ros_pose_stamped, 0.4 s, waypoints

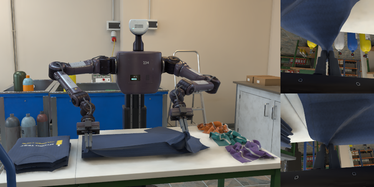R 598 -334 882, 74 0 -67, 0 100 0, 5. L 629 133 943, 74 0 -67, 0 100 0, 4. Base. Camera 1970 -337 1349, -97 18 -16, 18 98 0
right_pose: {position: {x: 0.5979, y: -0.3340, z: 0.8817}, orientation: {x: -0.002, y: 0.914, z: 0.000, w: 0.406}}
right_gripper: {position: 0.0053}
left_pose: {position: {x: 0.6289, y: 0.1329, z: 0.9428}, orientation: {x: 0.000, y: 0.915, z: 0.000, w: 0.404}}
left_gripper: {position: 0.0041}
base: {forward: 0.0000, left: 0.0000, turn_left: 0.000}

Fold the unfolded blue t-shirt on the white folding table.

right_pose: {position: {x: 0.6074, y: -0.3343, z: 0.8747}, orientation: {x: -0.001, y: 0.918, z: 0.001, w: 0.396}}
right_gripper: {position: 0.0063}
left_pose: {position: {x: 0.6688, y: 0.1329, z: 0.9259}, orientation: {x: 0.000, y: 0.924, z: 0.000, w: 0.382}}
left_gripper: {position: 0.0055}
base: {forward: 0.0001, left: 0.0000, turn_left: 0.000}
